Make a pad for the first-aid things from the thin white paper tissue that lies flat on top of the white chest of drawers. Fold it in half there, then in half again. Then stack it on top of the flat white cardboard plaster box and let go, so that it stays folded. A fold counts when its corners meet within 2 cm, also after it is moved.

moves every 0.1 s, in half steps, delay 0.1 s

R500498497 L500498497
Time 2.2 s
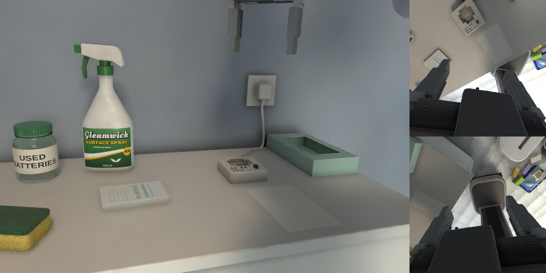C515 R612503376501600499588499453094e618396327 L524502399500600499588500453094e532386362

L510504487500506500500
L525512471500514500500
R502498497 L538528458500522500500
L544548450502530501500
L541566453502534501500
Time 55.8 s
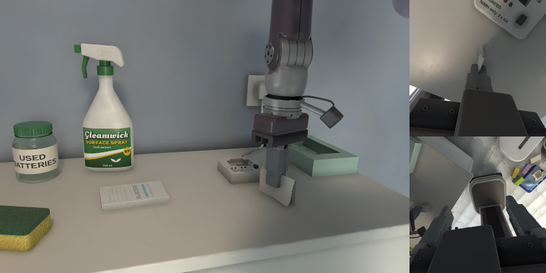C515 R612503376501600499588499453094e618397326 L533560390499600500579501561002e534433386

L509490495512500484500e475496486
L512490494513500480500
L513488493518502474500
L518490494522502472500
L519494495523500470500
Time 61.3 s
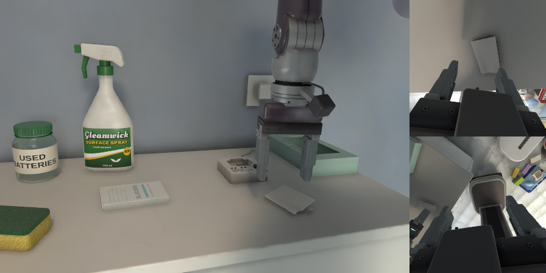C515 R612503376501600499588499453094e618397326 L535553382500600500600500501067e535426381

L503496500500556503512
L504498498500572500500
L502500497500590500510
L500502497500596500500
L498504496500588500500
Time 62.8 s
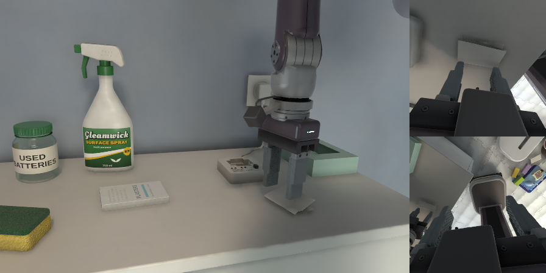C515 R612503376501600499588499453094e618397326 L534561382500600500550500414048e535433383

L501520498
L500512497
L500510497
L501510498
L501508498
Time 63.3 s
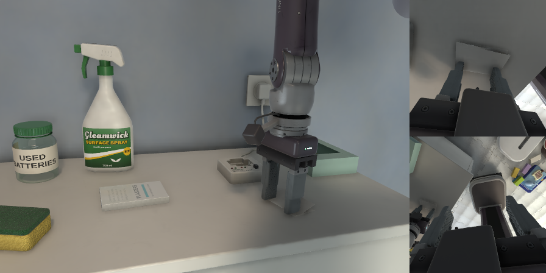C515 R612503376501600499588499453094e618397326 L534566382500600500550500414048e535439384

hold
hold
L501498498
L502488497502500501514
L504474498
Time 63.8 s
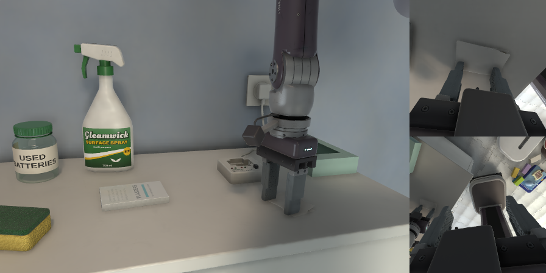C515 R612503376501600499588499453094e618397326 L534566382500600500550500414048e535439384

L506464499500500500536
L509462502
L512466504500500500510
L510474503
L509484502
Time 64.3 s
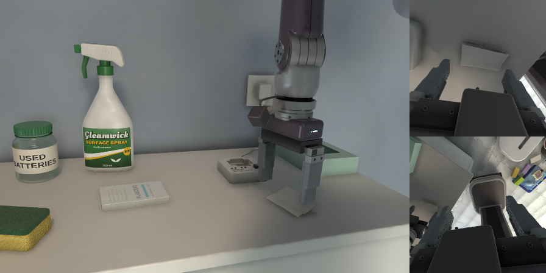C515 R612502376501600499588499453094e618397326 L536558383499600500550500414094e537431383

hold
hold
hold
L507518485501500498460
L512538474
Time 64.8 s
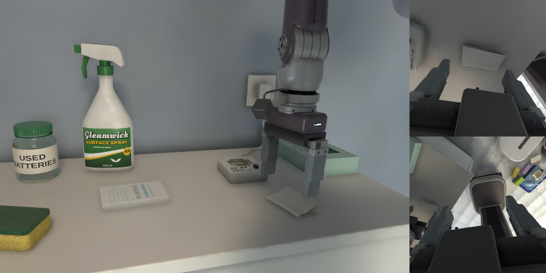C515 R612503376501600499588499453094e618397326 L537557383500600500550500414094e538429383

L512540479
L505528491
L501516496
L500508497
L501504498
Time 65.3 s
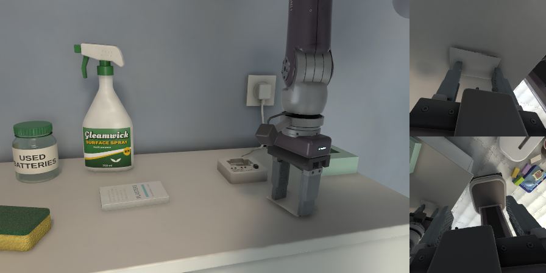C515 R612503376501600499588499453094e618397326 L539565380500600500550500414054e539438384

L501504498
hold
L501502498
L501506498
L501510498
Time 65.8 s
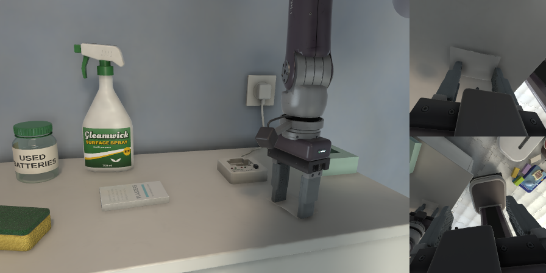C515 R612503376501600499588499453094e618397326 L539567380500600500550500414054e539439384

L501510498
L501510498500500500494
hold
hold
hold
